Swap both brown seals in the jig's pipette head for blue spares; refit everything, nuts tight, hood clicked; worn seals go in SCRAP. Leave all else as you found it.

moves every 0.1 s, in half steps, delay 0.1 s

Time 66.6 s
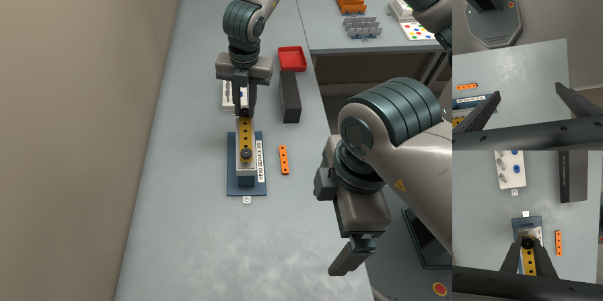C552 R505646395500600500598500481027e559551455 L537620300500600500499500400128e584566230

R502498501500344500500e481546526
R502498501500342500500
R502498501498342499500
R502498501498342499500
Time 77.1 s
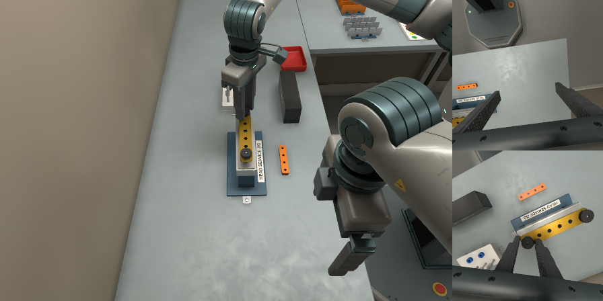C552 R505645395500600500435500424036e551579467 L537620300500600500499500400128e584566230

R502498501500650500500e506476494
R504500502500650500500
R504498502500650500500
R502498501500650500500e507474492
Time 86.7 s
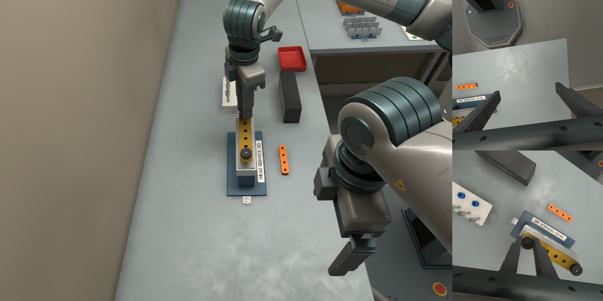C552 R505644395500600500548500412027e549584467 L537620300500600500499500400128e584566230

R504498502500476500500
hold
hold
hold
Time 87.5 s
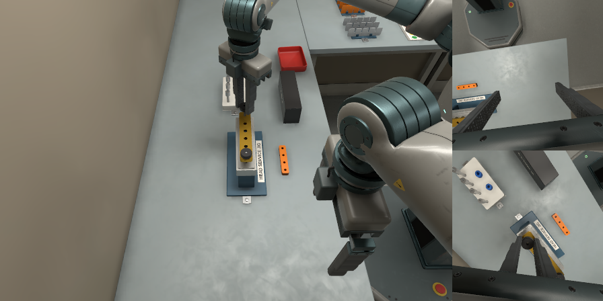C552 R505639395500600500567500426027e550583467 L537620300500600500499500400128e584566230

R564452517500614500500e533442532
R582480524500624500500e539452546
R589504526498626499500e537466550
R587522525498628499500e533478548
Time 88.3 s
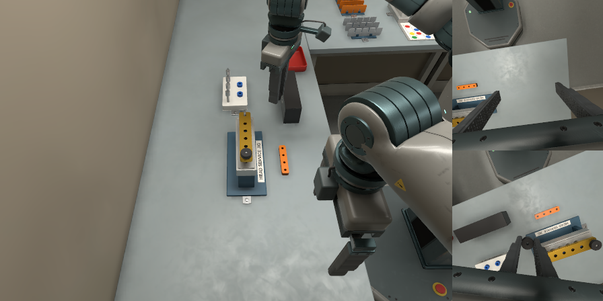C552 R529639401500600500435500424027e561569480 L537620300500600500499500400128e584566230

R534588509500636500500
R522602505500638500500e492522502
R511612504500640500500e485528494
R506618501500640500500e479534489
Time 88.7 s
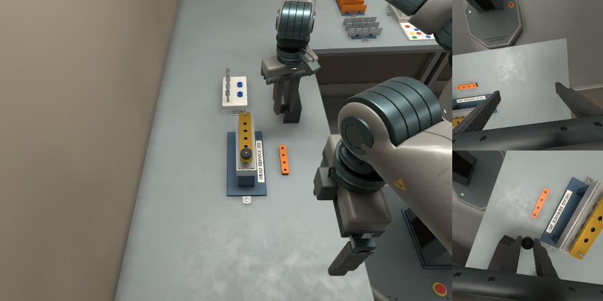C552 R533656402500600501400500492027e560572481 L537620300500600500499500400128e583566230

R504620500499638502500e475544487
R504606502499608502500e478546490
R504588502499570502500e481542492
R502556501499534502500e488528493
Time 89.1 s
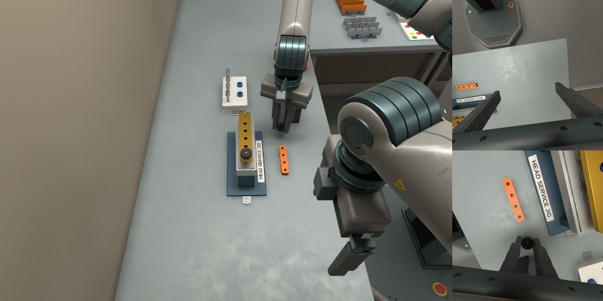C552 R533672402500600501414500551027e557577479 L537620300500600500499500400128e583566230

hold
R502508501
R502500501500502500500
hold
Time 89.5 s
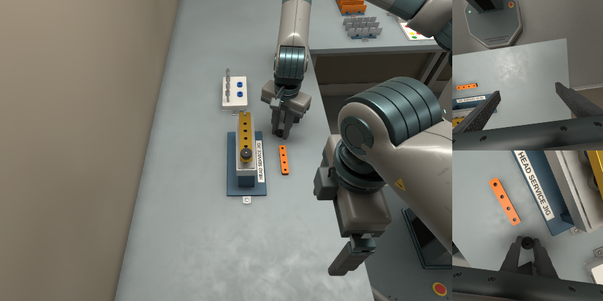C552 R533678402500600500419499559027e556580478 L537620300500600500499500400128e584566230

hold
R502500501500500500513
hold
hold
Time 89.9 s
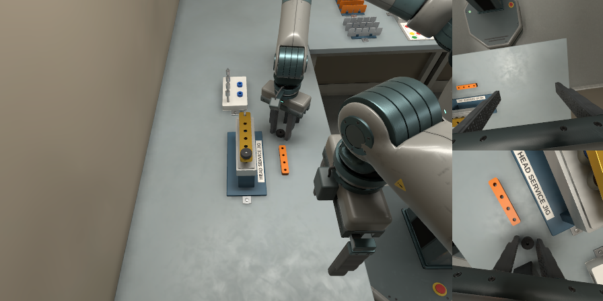C552 R533678402500600500419500559040e556580478 L537620300500600500499500400128e584566230

hold
R502496501
R502492501
R502478501500502500500
R502448501500508500500
R501416498500526500500
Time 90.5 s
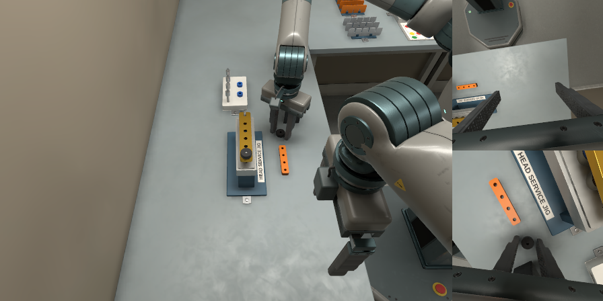C552 R533677402500600500420500559040e556580478 L537620300500600500499500400128e584566230

R497386494500566500500e523430496
R492372485500604500500e525414484
R485372474500630500500e523406467
R475382462500640500500e516412450
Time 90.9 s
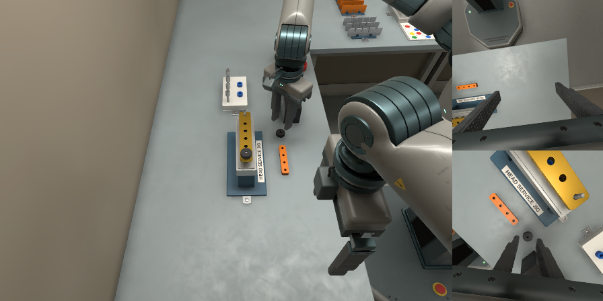C552 R532661401500600500441500581040e559570478 L537620300500600500499500400128e583566230

R467396448500644500500e511416431
R458410434500646500500e502424412
R450426420500648500500e496432395
R442442407500646500500e487444377
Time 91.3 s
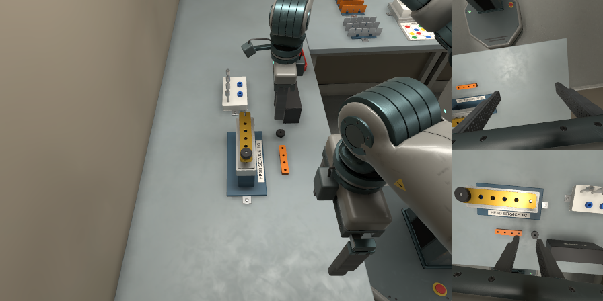C552 R527643394500600500517500598040e562555469 L537620300500600500499500400128e583566230

R434462396500642500500e482460362
R427476387500638500500
R424488384499634502500
R429502393499626502500
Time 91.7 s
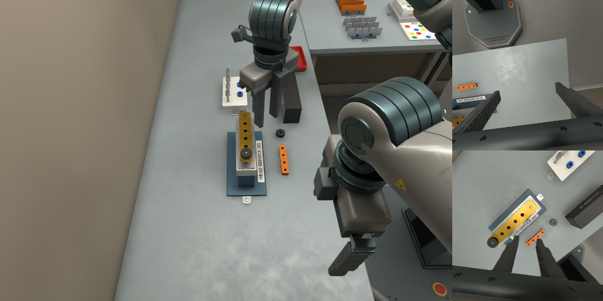C552 R516636377501600500584499554040e560547447 L537620300500600500499500400128e583566230

R442528414501618503500
R462548440499598502500
R481560469499564502500
R492554489
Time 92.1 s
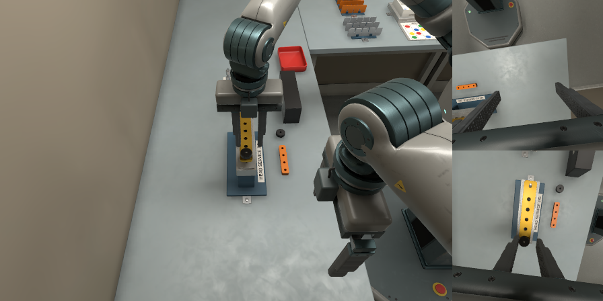C552 R506639361501600500599499489040e557548426 L537620300500600500499500400128e583566231

R500536500
hold
hold
hold
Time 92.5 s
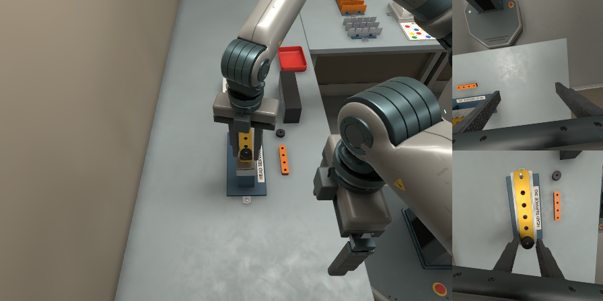C552 R505646360500600500597500476040e555551424 L537620300500600500499500400128e583566231

hold
R501498503500500500460
hold
hold
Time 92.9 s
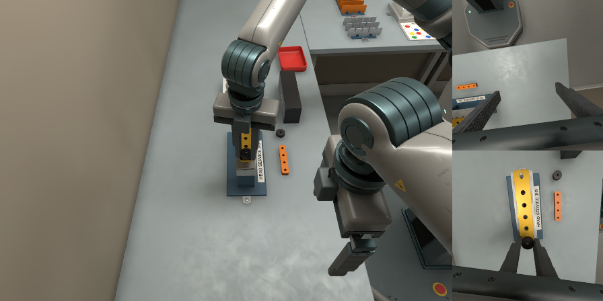C552 R505646360500600500597500476026e555551424 L537620300500600500499500400128e583566230

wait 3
R502498501500450500500
R504498502500400500500
R504498502500360500500
R502498501500348500500
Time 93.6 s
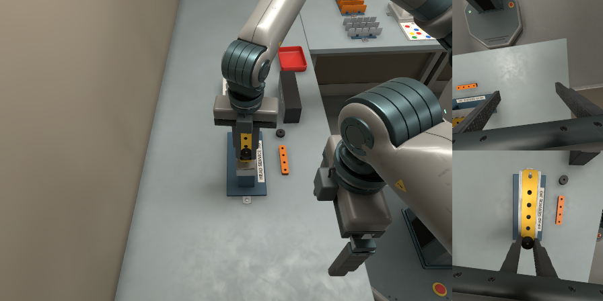C552 R505646360500600500600500497026e554553425 L537620300500600500499500400128e583566230

R502498501500344500500
R502498501500344500500e477548522
R502498501498342499500
R502498501498342499500
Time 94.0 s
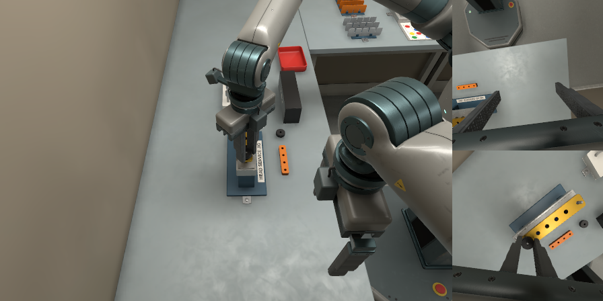C552 R505646360500600500566500575026e550560430 L537620300500600500499500400128e583566230

R502498501500342500500e482542513
R502498501500344500500
R502498501500346500500
R502498501498348499500
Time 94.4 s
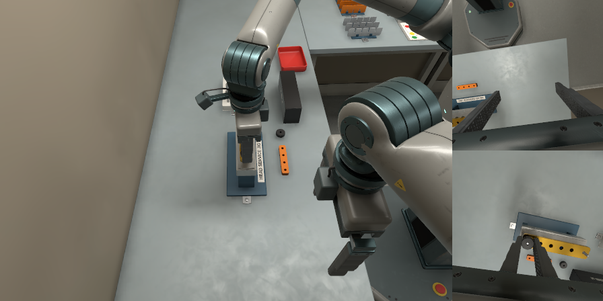C552 R505646360500600501472499596026e547568433 L537620300500600500499500400128e583566230

R502498501498348499500e487536507
R502498501498348499500
R502498501498348499500
R502498501498350499500
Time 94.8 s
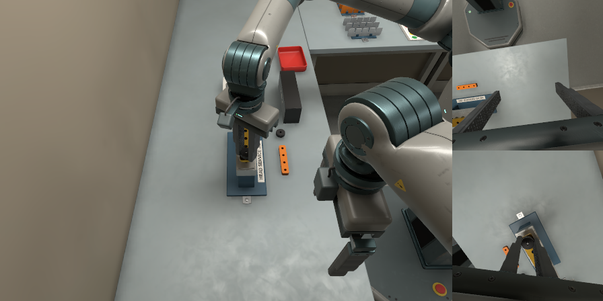C552 R505646360500600501414499551026e545571435 L537620300500600500499500400128e584566230

R502498501498350499500
R502498501498350499500e492528502
R502498501500350500500
R502498501500350500500
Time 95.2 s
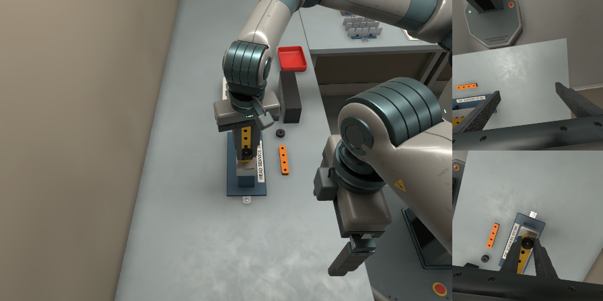C552 R505646360499600500405500468026e544577436 L537620300500600500499500400128e584566230

R502498501500350500500
R502498501500350500500
R502498501500350500500
R502498501500350500500
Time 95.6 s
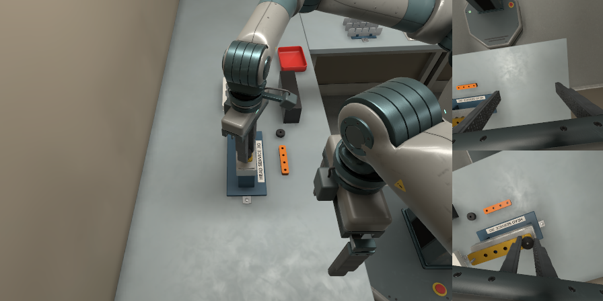C552 R505646360500600500462500408026e543581437 L537620300500600500499500400128e584566230

R502498501500350500500e496518495
R502498501500350500500
R504498502500364500500
R504498502500406500500
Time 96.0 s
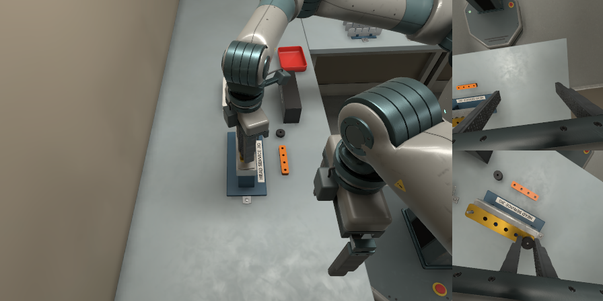C552 R505646360500600500544500410026e542584437 L537620300500600500499500400128e584566230

R504498502500450500500
hold
hold
hold
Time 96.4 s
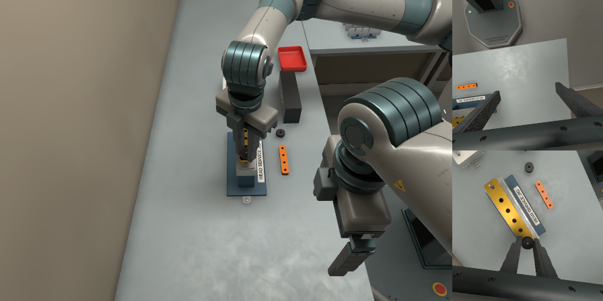C552 R505646360500600500576500436026e542585437 L537620300500600500499500400128e584566230

R502498501500548500510
R502498501500594500500
R502498501500632500500
R503498504500644500500
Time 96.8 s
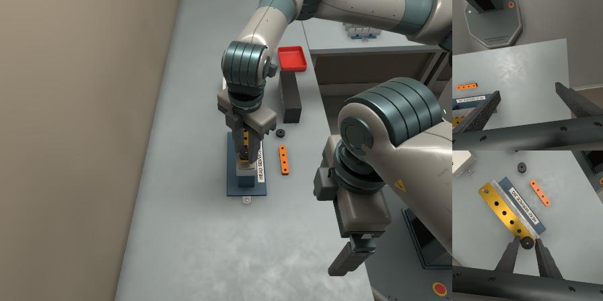C552 R505646360500600500562500421036e542585436 L537620300500600500499500400128e584566230

R503498504500650500500e505478496
R503498504500650500500
R502498501500650500500
R502496501500650500500
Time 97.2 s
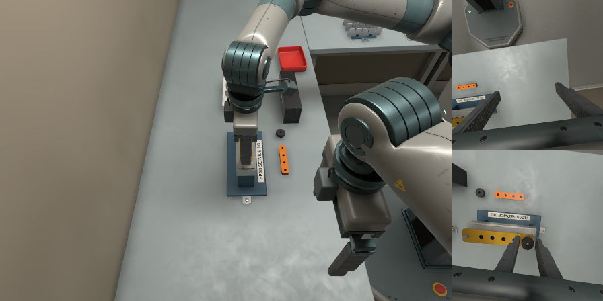C552 R505646360500600500484500401036e543581436 L537620300500600500499500400128e584566230

R502498501500650500500
R501498503500650500500
R504498502500650500500e507474492
R504498502499650502500
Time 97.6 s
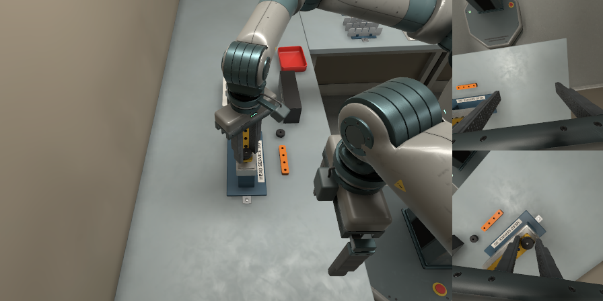C552 R505646360500600501415500447036e543578436 L537620300500600500499500400128e584566230

R503496504499650502500
R501498503499650502500
R501498503500650500500
R502498501500650500500e509472487
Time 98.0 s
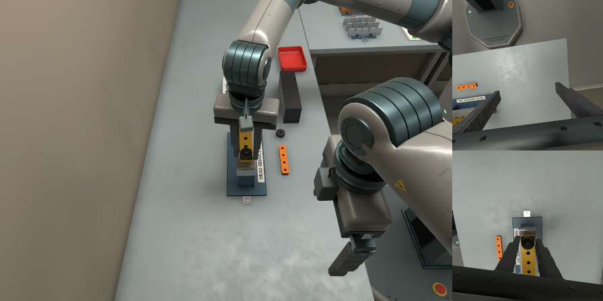C552 R505646360500600500404500530036e545573435 L537620300500600500499500400128e583566230

R504498502500652500500
R502496501500654500500
R504498502500656500500
R502498501500656500500
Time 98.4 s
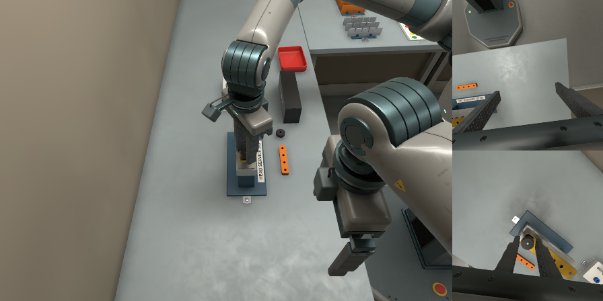C552 R505646360500600501460500592036e547568433 L537620300500600500499500400128e583566230

R502498501500656500500e515466481
R502498501500658500500
R502496501499658502500
R501496503500658500500
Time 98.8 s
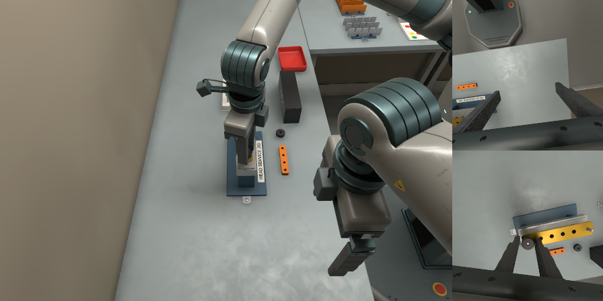C552 R505646360501600500546500589036e549562431 L537620300500600500499500400128e583566230

R503498504500658500500
R503498504500658500500e522460464
R502498501500642500500
R502498501500598500500
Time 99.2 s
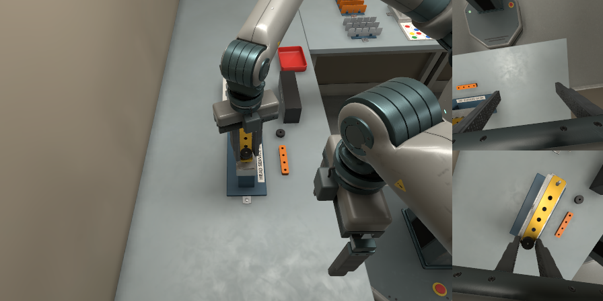C552 R505646360500600500600500508036e554553425 L537620300500600500499500400128e583566230

hold
R503498504500518500500
hold
hold
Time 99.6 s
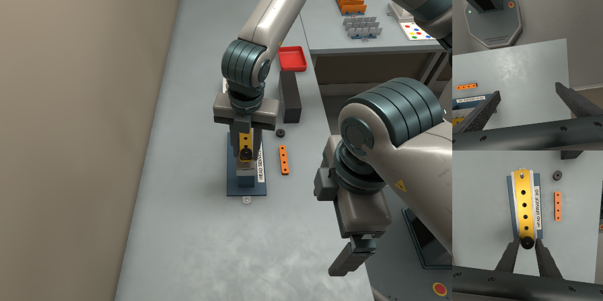C552 R505646360500600500597500476036e555551424 L537620300500600500499500400128e583566231

R502498501500450500464
R502498501500400500500
R502498501500360500500
R503498504500348500500
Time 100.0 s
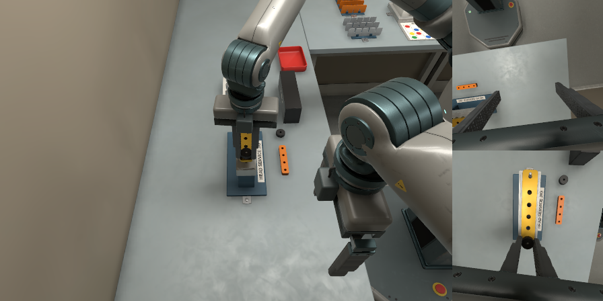C552 R505646360500600500600500497026e554553425 L537620300500600500499500400128e583566231

R501498503500344500500
R501498503500342500500
R501498503498342499500
R501498503498342499500e481542517
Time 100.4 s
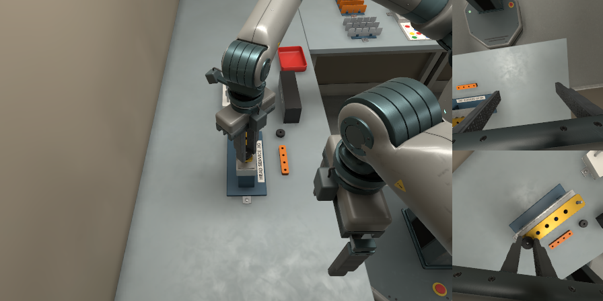C552 R505646360500600501566499575025e550560430 L537620300500600500499500400128e584566230

R502498501498342499500
R502498501498344499500
R502498501500346500500
R502498501498348499500
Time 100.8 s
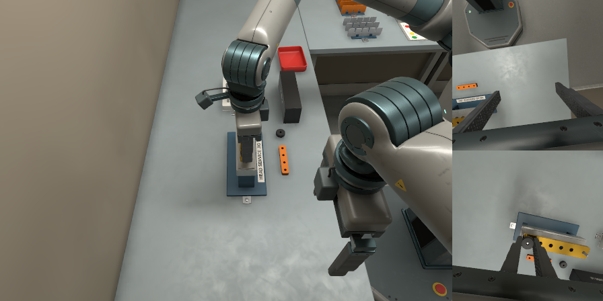C552 R505646360500600501483499598025e547566433 L537620300500600500499500400128e583566230

R502498501498348499500
R502498501498348499500e488534505
R502498501498350499500
R502498501498350499500
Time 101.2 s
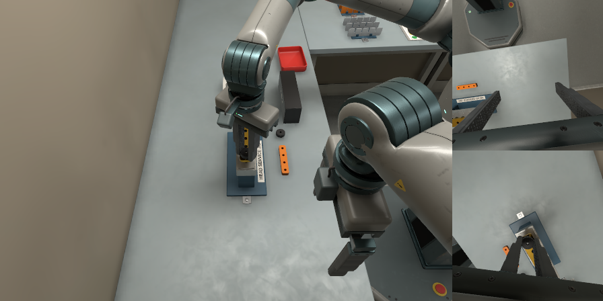C552 R505646360500600501414500551025e545572435 L537620300500600500499500400128e583566230

R502498501498350499500
R502498501498350499500
R503498499498350499500e493528501
R503498499498350499500
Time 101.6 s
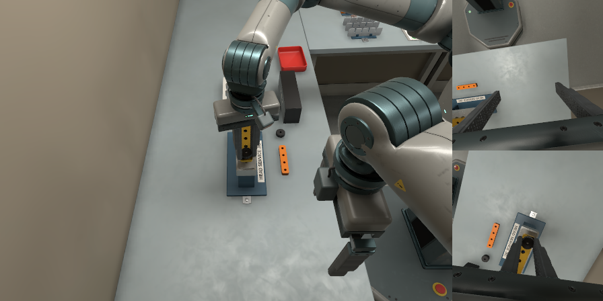C552 R505646360500600501405500468025e544577436 L537620300500600500499500400128e583566230

R503498499498350499500
R503498499498350499500
R502496501500350500500
R504496502500348500500e495518497
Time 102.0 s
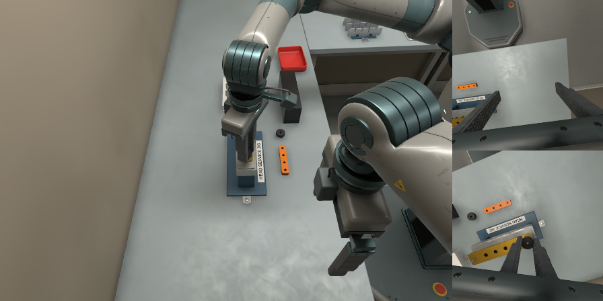C552 R505646360499600500461500408025e543581436 L537620300500600500499500400128e584566230

R504494502500348500500
R504494502500350500500
R504494502500364500500
R504494502500406500500
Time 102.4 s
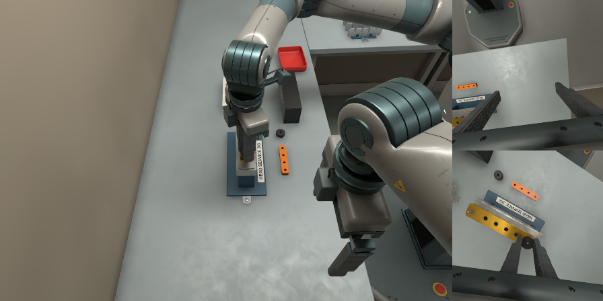C552 R505646360500600500545500410025e542584437 L537620300500600500499500400128e584566230

hold
hold
hold
hold
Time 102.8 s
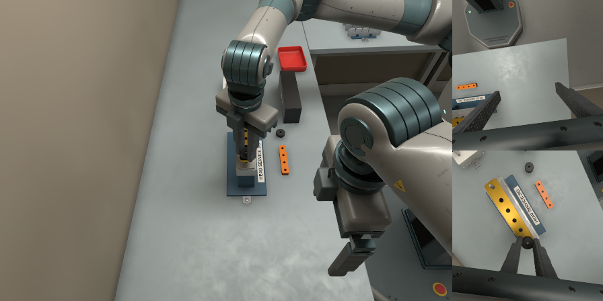C552 R505646360500600500576500436025e542586437 L537620300500600500499500400128e584566230

R504494502500546500511
R504494502500594500500
R504496502500632500500
R502500501500646500500e502484492
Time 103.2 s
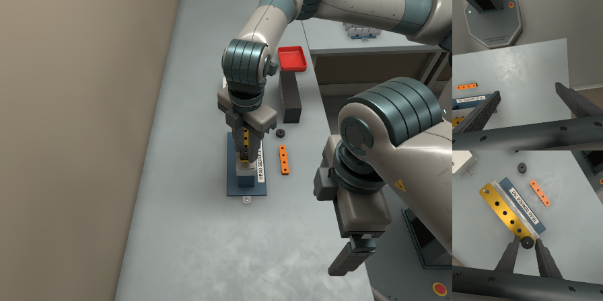C552 R505645360500600500562500421036e542585437 L537620300500600500499500400128e584566230

R501500503500648500500
R501500503500650500500
R501498503500650500500e506478494
R502498501500650500500
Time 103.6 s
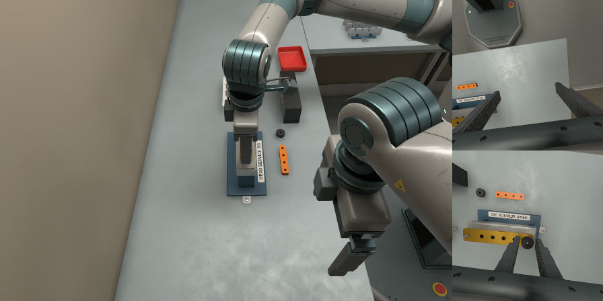C552 R505645360500600500473500404036e543581436 L537620300500600500499500400128e583566230

R502498501500650500500
R504498502498650499500
R503498504498650499500
R503498504500650500500e507476495
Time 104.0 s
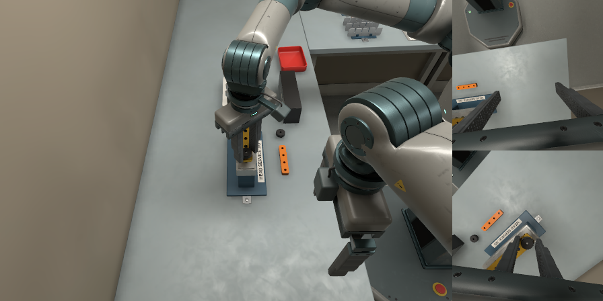C552 R505645360500600501415500447036e544578436 L537620300500600500499500400128e584566230

R501498503500650500500
R502498501500650500500
R502498501500650500500
R504498502500650500500e510470490
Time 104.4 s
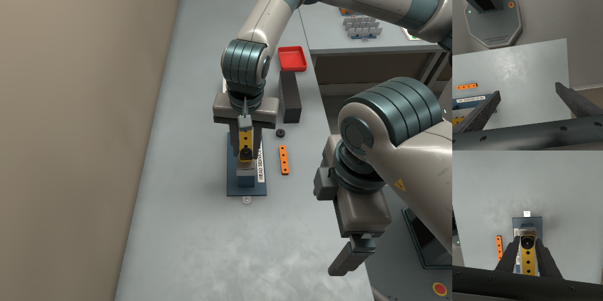C552 R505645360500600500404500530036e545573435 L537620300500600500499500400128e583566230

R504498502500652500500
R504498502500654500500
R502498501500656500500
R502498501500656500500
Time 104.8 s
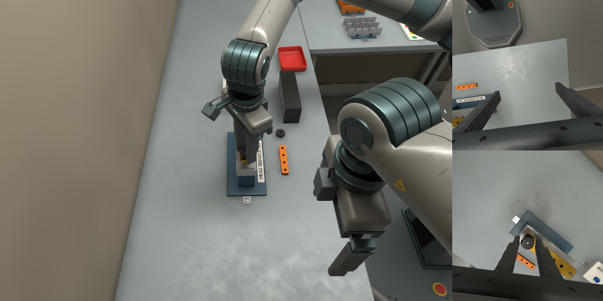C552 R505645360501600500460500592036e547568434 L537620300500600500499500400128e583566230

R501498503502656501500
R501498503502658501500e517462477
R502498501500658500500
R504498502500658500500
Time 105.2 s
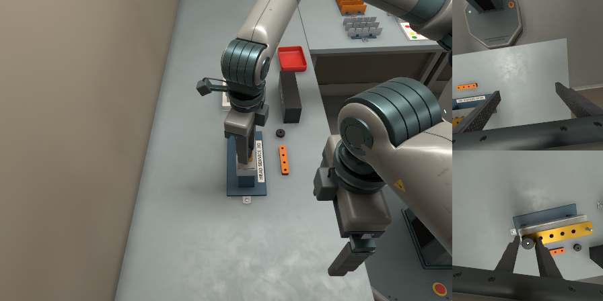C552 R505646360500600500546500589036e549562431 L537620300500600500499500400128e583566230

R504500502500658500500
R503498504500658500500
R501498503500642500500
R502498501500598500500
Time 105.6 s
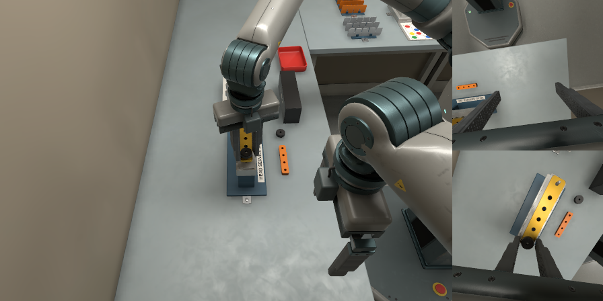C552 R505646360500600500598500519036e552555427 L537620300500600500499500400128e583566230

hold
hold
hold
hold
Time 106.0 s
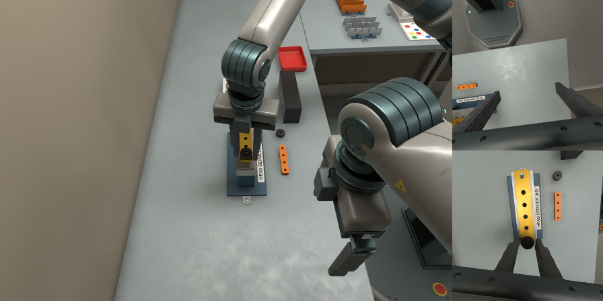C552 R505646360500600500597500476036e554552425 L537620300500600500499500400128e583566230

R503498504500450500464
R503498504500400500500e484528516
R503498504500362500500
R503498504500348500500
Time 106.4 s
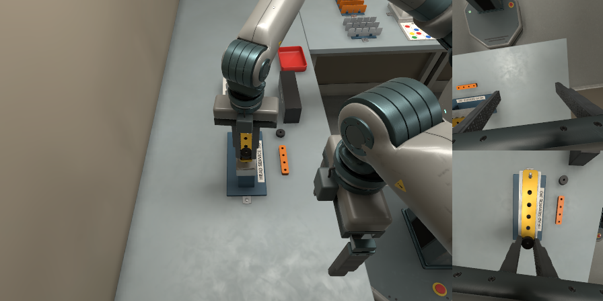C552 R505646360500600500600500508027e553555427 L537620300500600500499500400128e583566230

R501498503500344500500
R501498503500342500500
R501498503500342500500
R501498503498342499500
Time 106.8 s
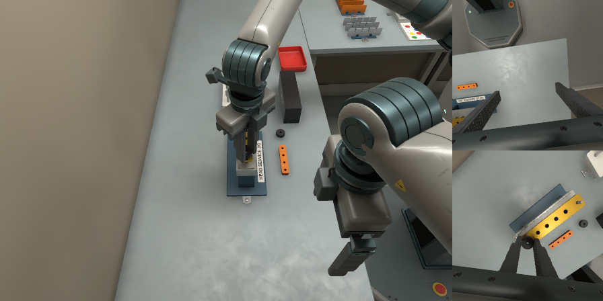C552 R505646360500600500566500575027e550560430 L537620300500600500499500400128e583566230

R501498503498342499500
R501498503500344500500e484540509
R499498502500346500500
R500498500500348500500
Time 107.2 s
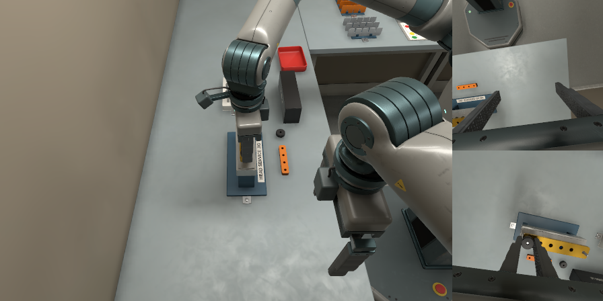C552 R505646360500600500483500598027e547567433 L537620300500600500499500400128e583566230

R500498500500348500500
R500498500500350500500e491532504
R500498500500350500500
R500498500500350500500
